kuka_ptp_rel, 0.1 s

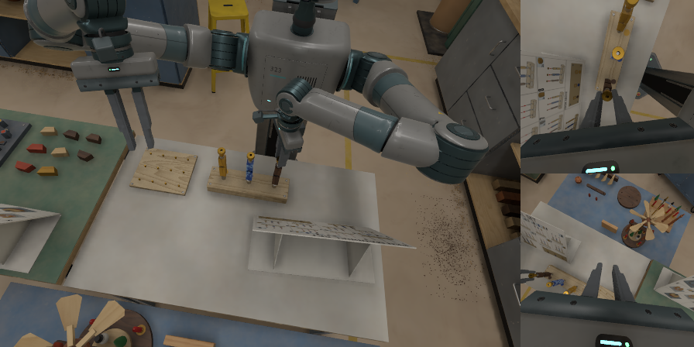R joints 124 57 -79 109 -72 101 38, 533 -302 1290, 37 13 -92, 34 -94 0, 25. L joints 109 14 -89 133 -72 82 -130, 344 1 1041, 0 0 -100, -93 -37 0, 24. Torso joints 684. Base. Camera 847 -40 1756, -52 -2 -85, -15 99 7

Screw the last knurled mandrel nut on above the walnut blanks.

L: GRIP(0.0)
